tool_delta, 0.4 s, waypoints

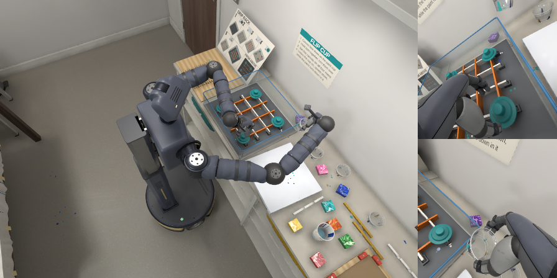R 502 1093 713, -30 94 17, 67 8 74, 59, tips 15 10 125, 24 84 125, 7 84 126, -10 42 58, -22 41 52. L 192 1176 720, 2 100 -2, -78 0 -63, 67, tips 15 -6 125, 24 -88 125, 7 -88 125, -10 -41 63, -22 -39 57. Base. Camera 1274, 0 87 50, 100 0 0

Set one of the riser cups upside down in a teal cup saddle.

R552490491506541521485t500507500i500497500m500497499r500500500l501500500 L485459425499533508499t500500500i500500500m500500500r500500502l501500502 B500500500
